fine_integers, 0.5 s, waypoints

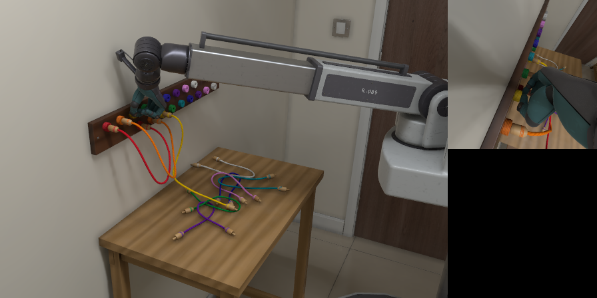R 799 340 311, 44 25 -86, -12 -93 -34, 0, tips 17 45 101, 19 59 104, 6 35 85, -9 31 78, -18 32 69. Base. Camera 79 1378 784, 36 -84 -42, -92 -40 1
79858,34037,31074,-27500,2811,-6132,0,1698,4520,10139,1894,5852,10372,628,3548,8541,-856,3069,7774,-1798,3188,6927,0,0,0

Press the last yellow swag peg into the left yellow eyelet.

80053,34180,31051,-27507,2759,-6126,0,2327,7080,7783,2635,3149,7582,627,3334,7944,-839,2872,6998,-1640,3153,6186,-1,9,-2
